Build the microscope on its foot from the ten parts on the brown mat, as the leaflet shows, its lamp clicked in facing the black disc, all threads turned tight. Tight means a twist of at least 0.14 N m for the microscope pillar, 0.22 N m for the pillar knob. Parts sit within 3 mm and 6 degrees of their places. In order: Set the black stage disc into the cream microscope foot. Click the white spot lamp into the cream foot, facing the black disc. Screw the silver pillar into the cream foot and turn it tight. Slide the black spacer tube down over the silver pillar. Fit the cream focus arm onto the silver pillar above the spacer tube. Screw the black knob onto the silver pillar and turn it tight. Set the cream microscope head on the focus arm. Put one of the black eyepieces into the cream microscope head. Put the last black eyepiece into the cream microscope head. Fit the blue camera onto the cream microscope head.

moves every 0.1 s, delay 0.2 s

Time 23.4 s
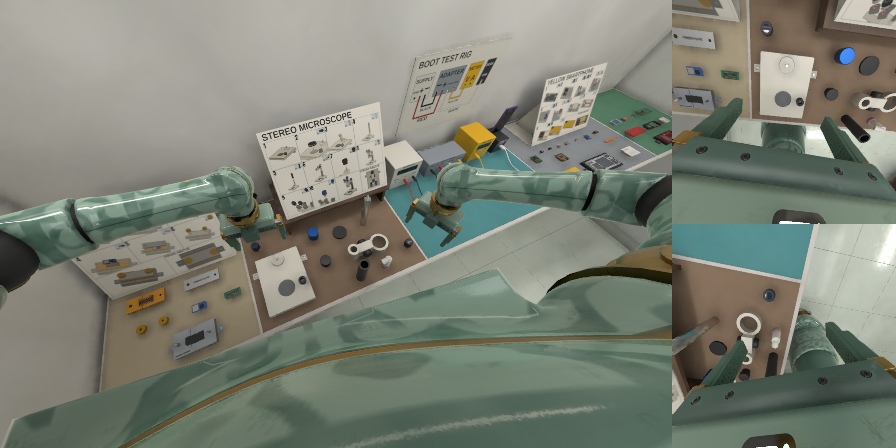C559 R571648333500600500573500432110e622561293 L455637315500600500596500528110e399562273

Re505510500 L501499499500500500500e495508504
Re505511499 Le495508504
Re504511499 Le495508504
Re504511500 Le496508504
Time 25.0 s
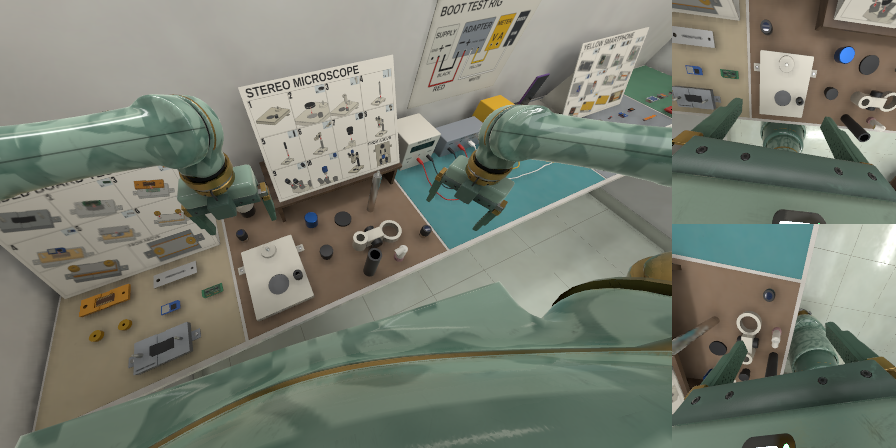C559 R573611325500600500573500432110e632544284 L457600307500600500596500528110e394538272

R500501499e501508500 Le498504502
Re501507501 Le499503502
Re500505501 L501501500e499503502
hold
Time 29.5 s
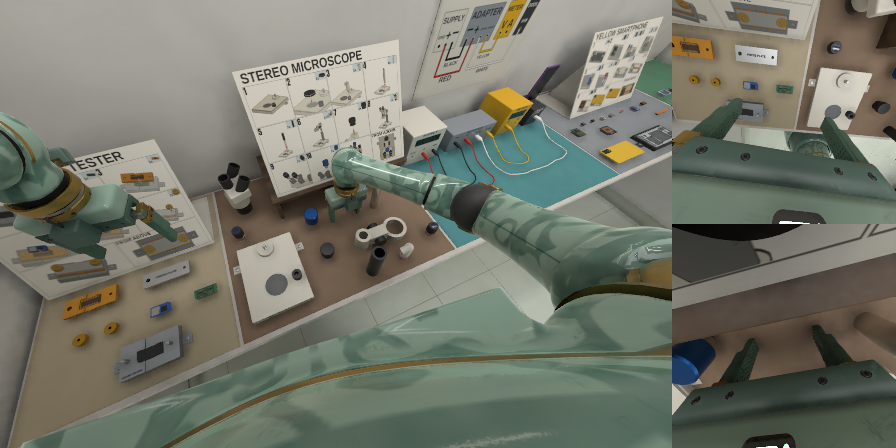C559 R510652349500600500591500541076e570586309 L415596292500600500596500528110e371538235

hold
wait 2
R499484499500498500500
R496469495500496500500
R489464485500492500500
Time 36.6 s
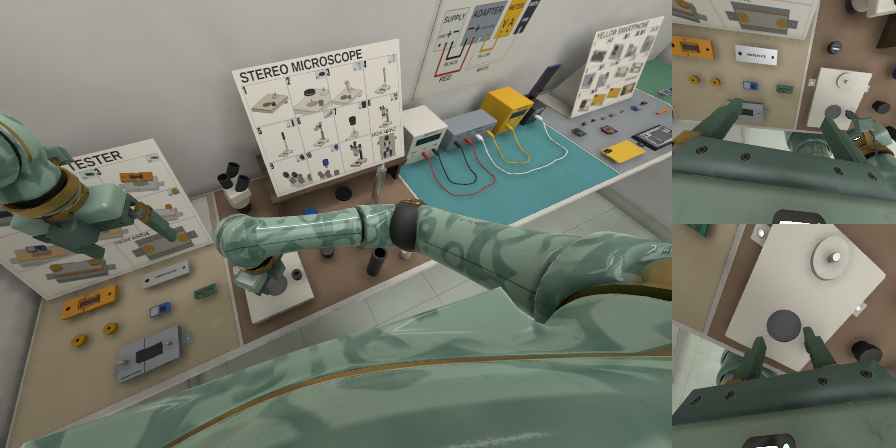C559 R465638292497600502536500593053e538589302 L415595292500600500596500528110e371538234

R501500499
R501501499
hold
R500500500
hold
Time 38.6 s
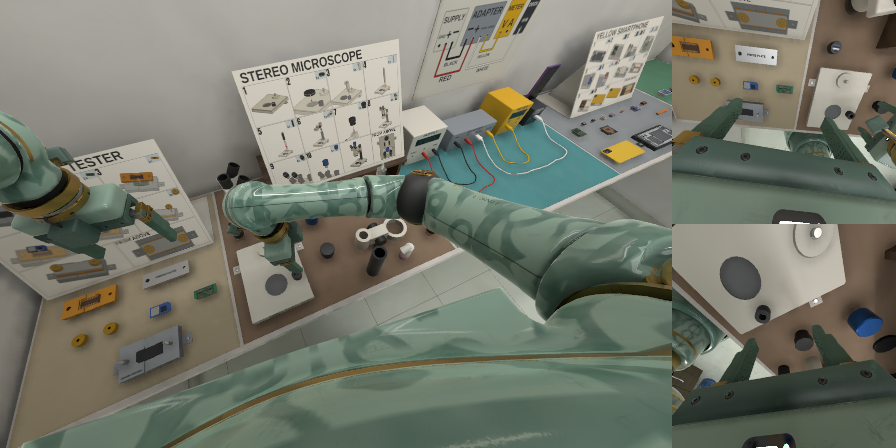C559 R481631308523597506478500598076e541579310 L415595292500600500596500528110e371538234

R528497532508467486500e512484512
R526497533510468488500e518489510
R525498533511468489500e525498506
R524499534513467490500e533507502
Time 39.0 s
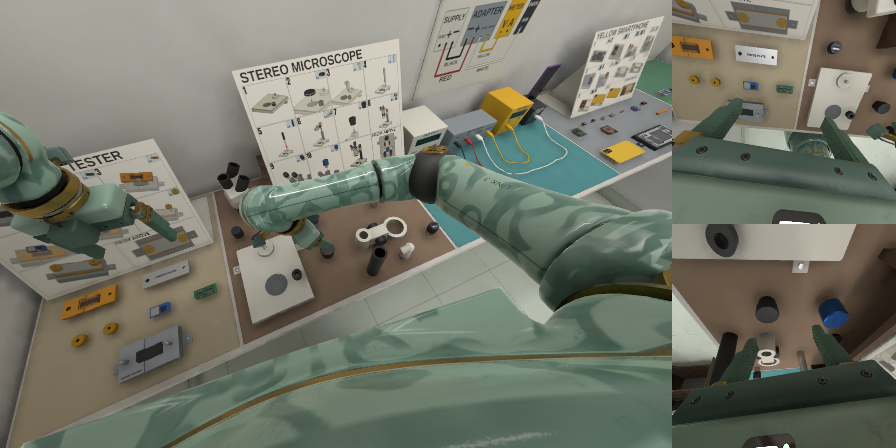C559 R494630322534589531433499575076e545572316 L415595292500600500596500528110e371538234

R523500533514467492500e540508500
R522500533515467494500e546503500
R520500533515468496500e548493501
R519502534515469498500e547482503
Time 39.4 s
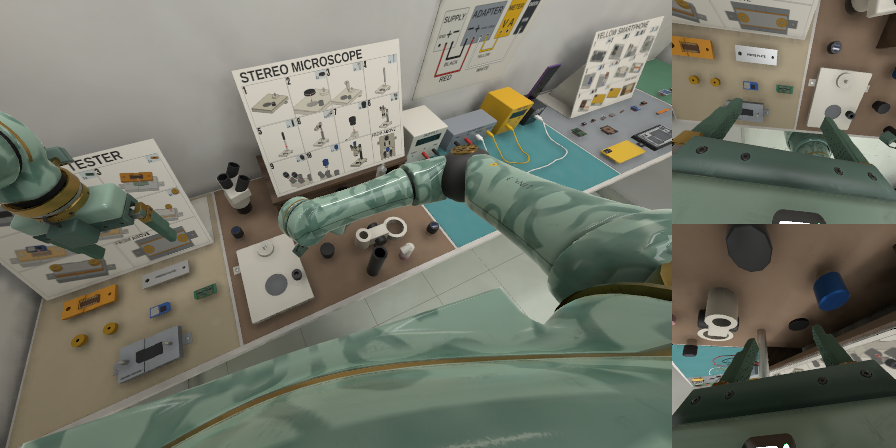C559 R504629337521575563406500533076e559573318 L415595292500600500596500528110e371538234

R517505535515470500500e542476503
R510511529510480500500
R503516523504491500500
R499516517
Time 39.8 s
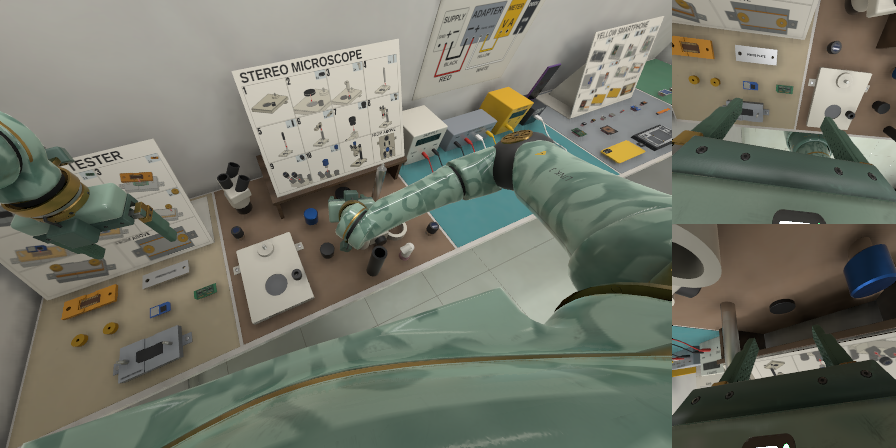C559 R512632352491559580401500489076e579567319 L415595292500600500596500528110e371538234

R498512512
R499507506
hold
hold
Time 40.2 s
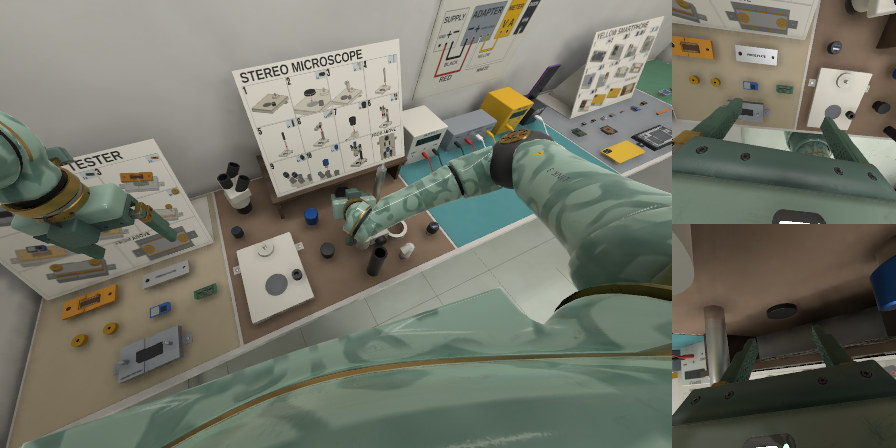C559 R512638359488557581401500485076e579566319 L415595292500600500596500528110e371538234

hold
R501500500
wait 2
R500499500
hold
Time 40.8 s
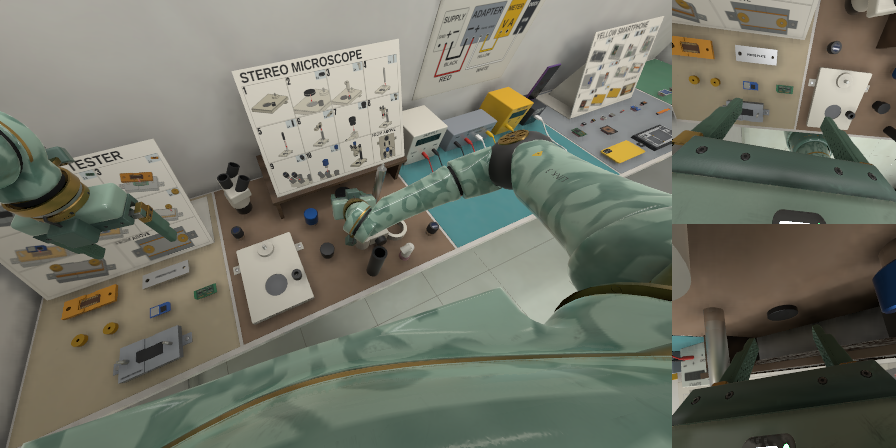C559 R512638359488557581401500485076e579566319 L415595292500600500596500528110e371538234

hold
R499505506500499500500
R498510513
R497513517
R497515518
R497515517
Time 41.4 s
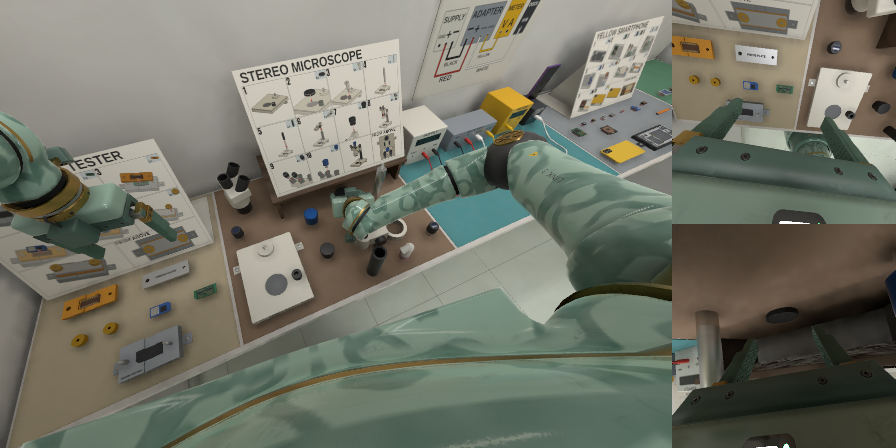C559 R511641363487557581401500484076e577567319 L415595292500600500596500528110e371538234

R497514516
R498510513
R499506508
R500503504
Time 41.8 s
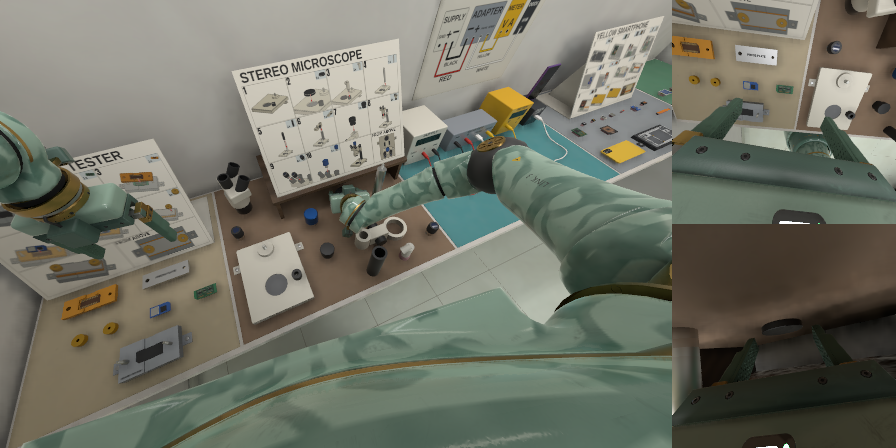C559 R510648371487557581401500484076e572569319 L415595292500600500596500528110e371538234

R500502502
hold
hold
R500499500500500500477
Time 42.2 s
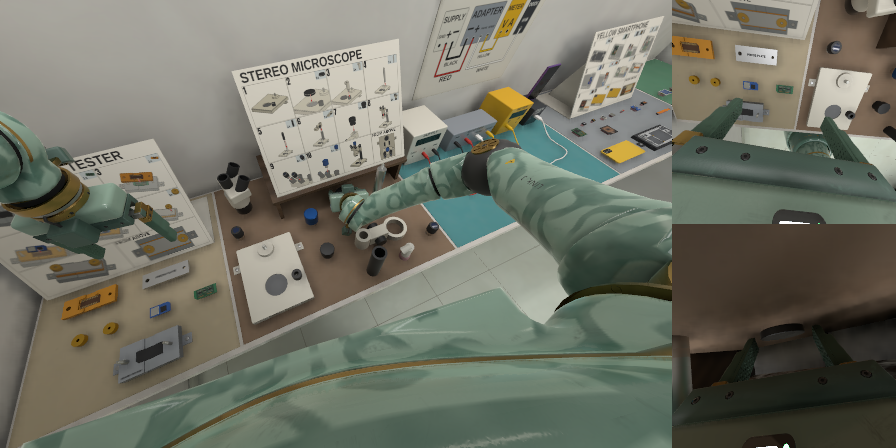C559 R510650373487558581401500484076e570570319 L415595292500600500596500528110e371538234

hold
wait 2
R500499500500500501496
hold
hold
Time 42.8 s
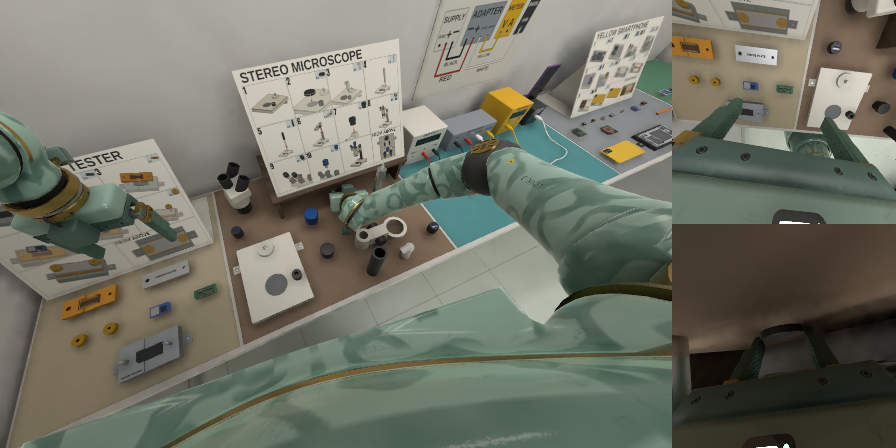C559 R509650373487558581401500484057e570570319 L415595292500600500596500528110e371538234

R502490488e506494502
R504480475e514491502
R506473466e520491500
R505469460501499500500e522493499
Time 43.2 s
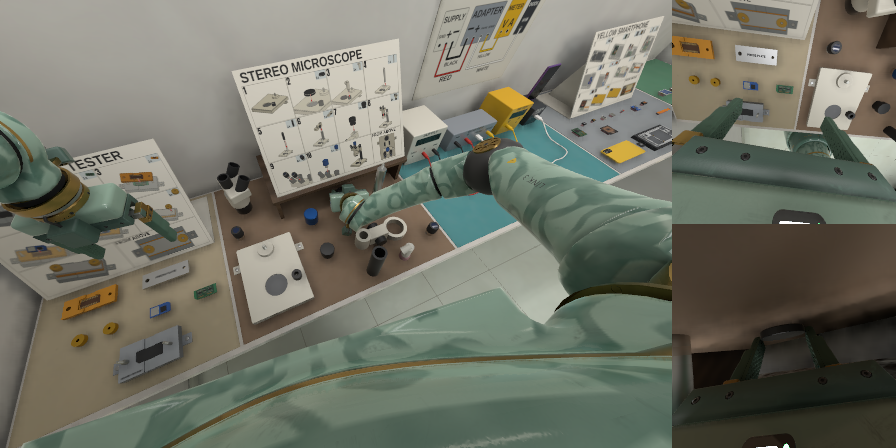C559 R510648371486558581401499484057e571569319 L415595292500600500596500528110e371538234

R497469457501492500500
R487474456500483500500
R476480453500474500500
R467484451500468500500
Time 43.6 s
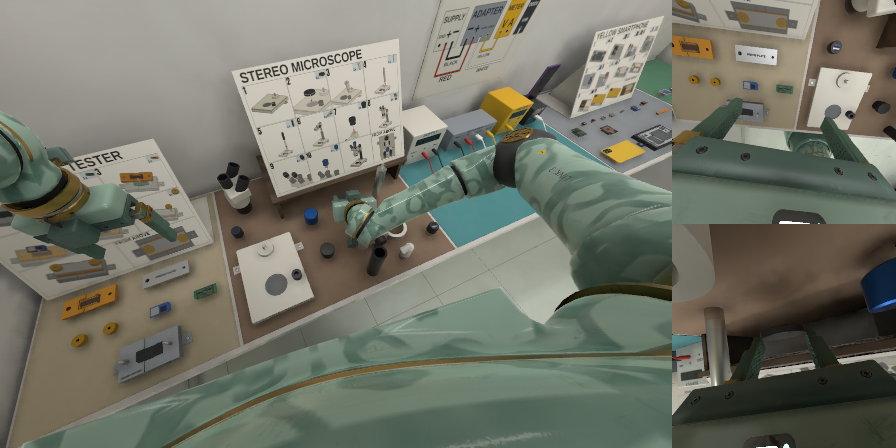C559 R511635354482557580402500479057e581565319 L415595292500600500596500528110e371538234

R461489450500465500500e498488504
R458492449500464500500e495492504
R458494449500464500500e492496503
R458497449500464500500e484493506
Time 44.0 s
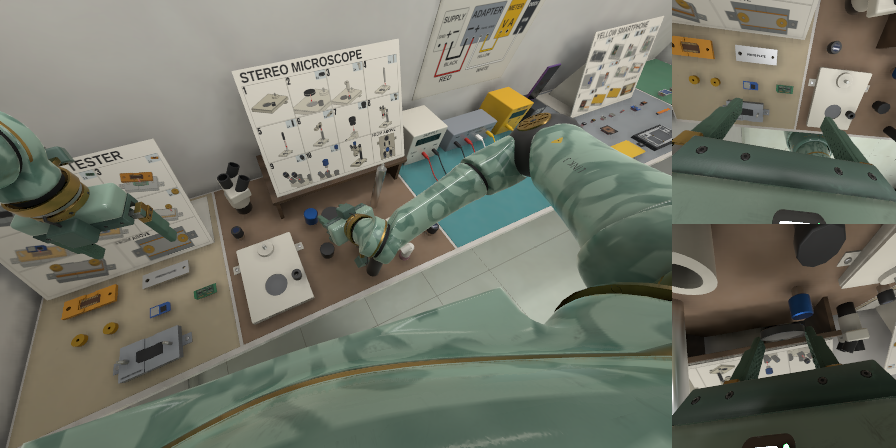C559 R497629334450557565421500439057e583560320 L415595292500600500596500528110e371538234

R458500449499463501500
R459504450499464501500 L500500499
R462508453500466500500
R467513457500468500500
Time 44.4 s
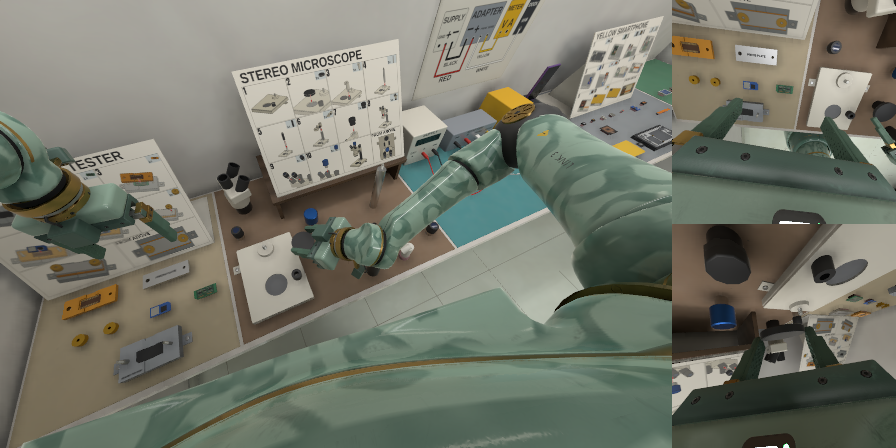C559 R479628312424557530464500407057e575557323 L415596292500600500596500528110e371538235

R476519469500476500500
R485523480500485500500
R493521490500493500500
R499515497
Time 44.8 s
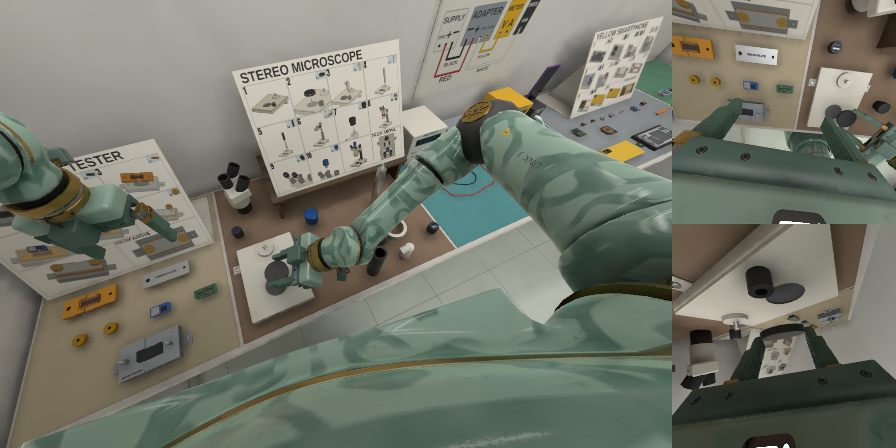C559 R465634294418557494508500400057e561558324 L415596292500600500596500528110e371538234

R501508499
R500503500
R500501500
hold
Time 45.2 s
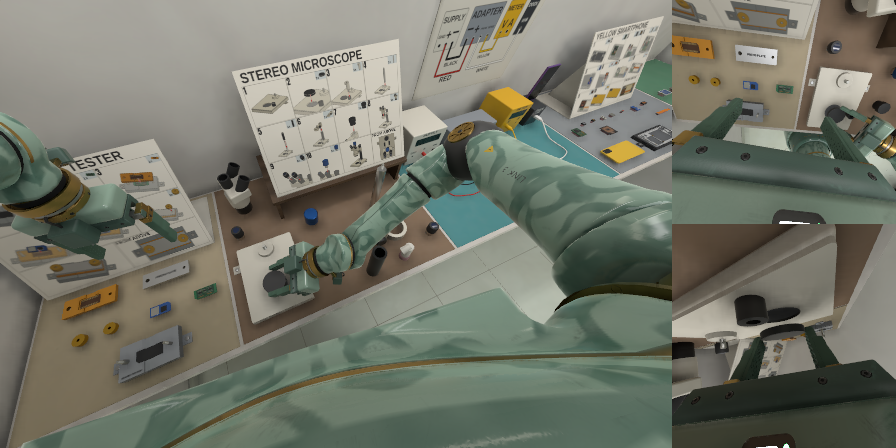C559 R463641292419557489514500401057e559564321 L415596292500600500596500528110e371538234

hold
R500502499
R500505499499500499500
R500506500
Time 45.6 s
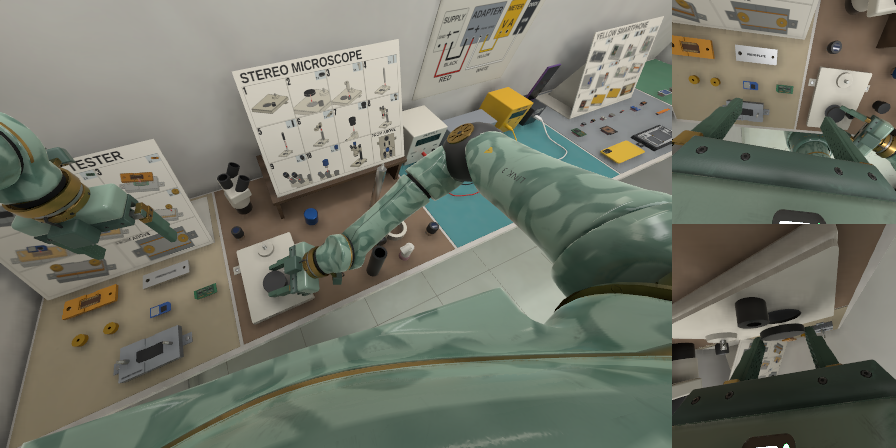C559 R463641292419557489514500401057e559564321 L415596292500600500596500528110e371538234

R500506501
R500506500
R500505499
R500504500
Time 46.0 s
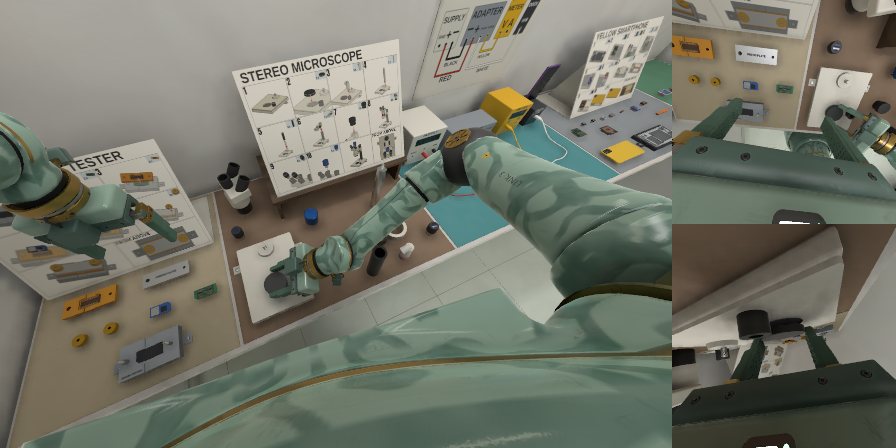C559 R463644292419558488514499401057e559566321 L415596292500600500596500528110e371538234

R500503500
R500502500
R500502500
hold
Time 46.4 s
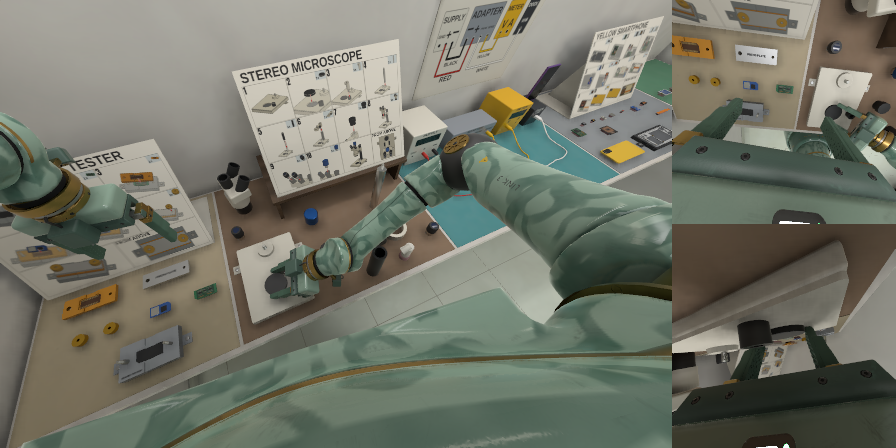C559 R463646292419558488514500401057e559568320 L415596292500600500596500528110e371538234

hold
R500501500500500500510
hold
hold
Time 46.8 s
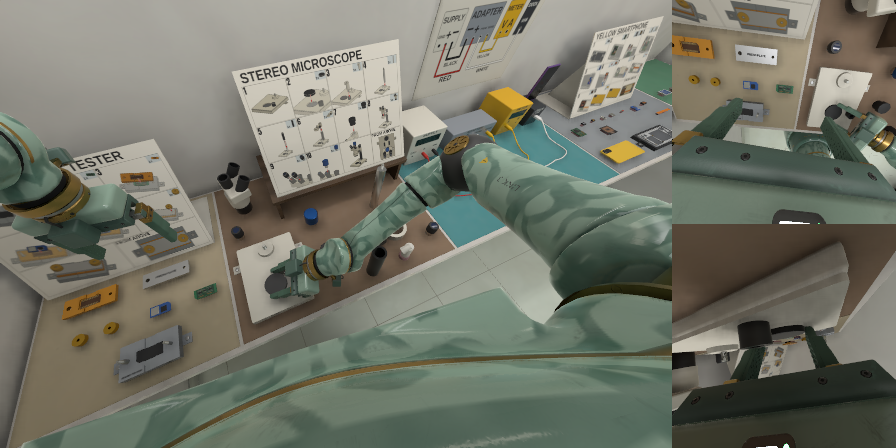C559 R463646292419557489514500401061e559569320 L415596292500600500596500528110e371538234

R501500498
hold
hold
R500500499
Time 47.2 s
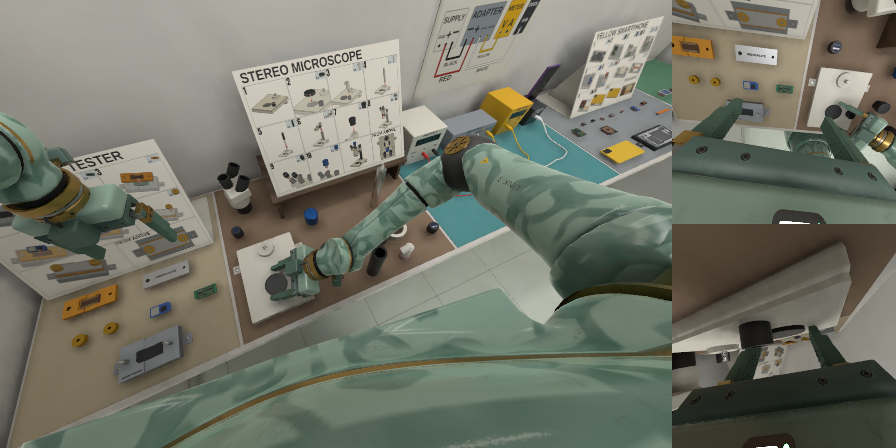C559 R463646292419557489514500401067e560569320 L415596292500600500596500528110e371538234

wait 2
R503484501500501499500
R508469502500505498500
R516463508500517495500
R525465512499528491475
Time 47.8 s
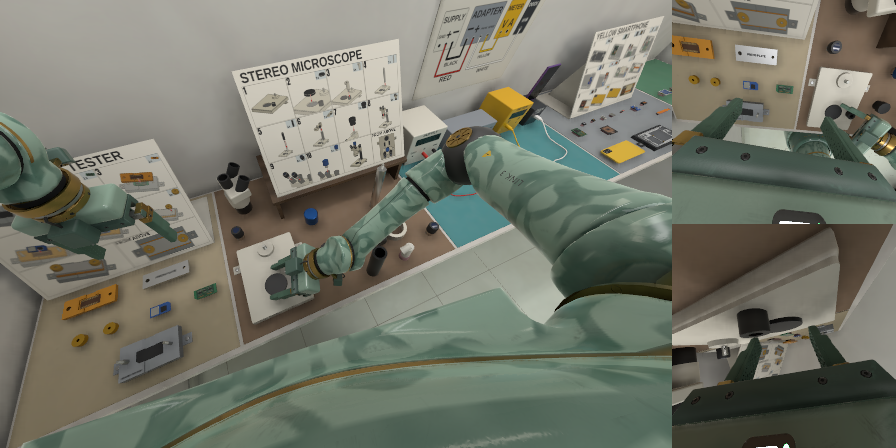C559 R464641292419558490512500401067e559566321 L415596292500600500596500528110e371538234

R531471514498534488500e509482505
R534477514497535487500
R537480513496536488500
R537482512495536489500
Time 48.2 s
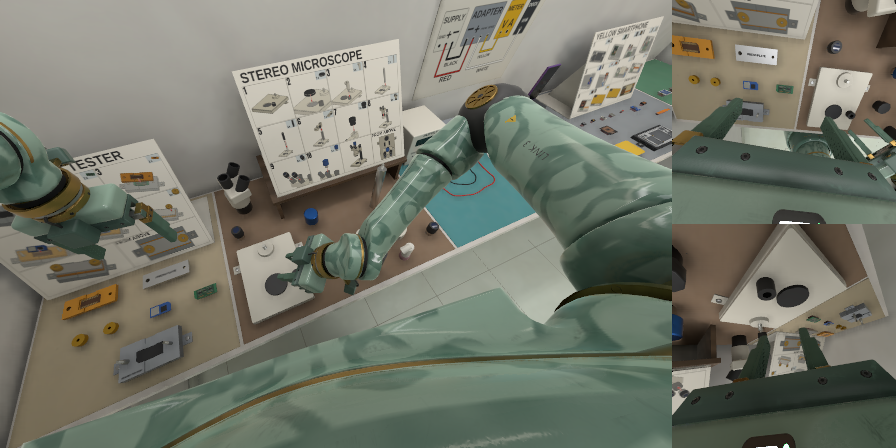C559 R476627297431569521470498405042e561552325 L415596292500600500596500528110e371538234

R539484512493536490500
R540486512492536491500e504494501
R541487511491536492500e504488502
R542489510490536494500e508484502
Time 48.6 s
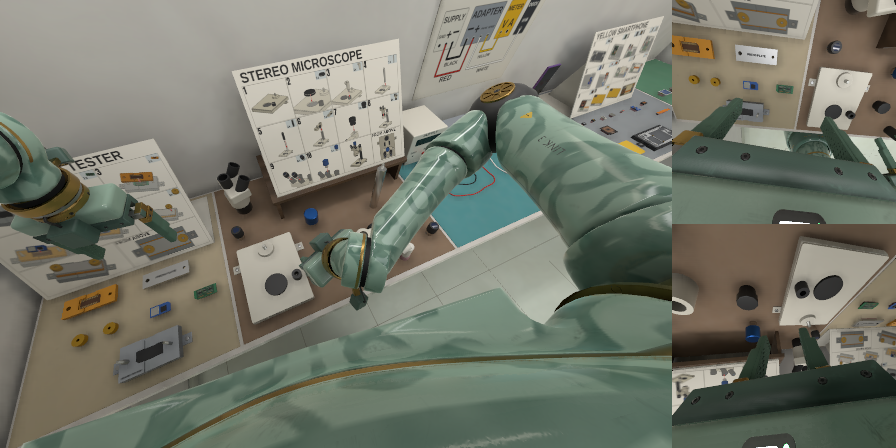C559 R493619303461581543425499434042e565552325 L415595292500600500596500528110e371538234

R542492509489536495500
R542493509489537497500
R541495508489537498500
R542498507488536500500
